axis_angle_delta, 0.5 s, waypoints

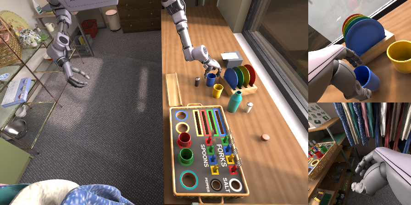R 177 -156 273, 9 72 -69, 96 -25 -14, 26, tips 15 26 125, 22 67 125, 5 67 125, -13 68 122, -33 68 109. L 130 636 89, 0 0 -100, 3 -100 0, 70, tips 15 -4 124, 24 -89 126, 5 -90 125, -11 -40 66, -27 -38 59. Base. Camera 916 177 851, -64 3 -77, 16 98 -9

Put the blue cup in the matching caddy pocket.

right position: 0.0 0.0 0.0; gripper: 2.6; thumb: 0.0 0.0 0.0; index: 0.0 0.0 0.0; middle: 0.0 0.0 0.0; ring: 0.0 0.0 0.0; little: 0.0 0.0 0.0
left position: 0.0 -0.1 -1.4; rotation: 0.82 -0.50 0.28 0.1; thumb: 0.0 0.0 0.0; index: 0.0 0.0 0.0; middle: 0.0 0.0 0.0; ring: 0.0 0.0 0.0; little: 0.0 0.0 -0.1
base: 0.0 0.0 0.0
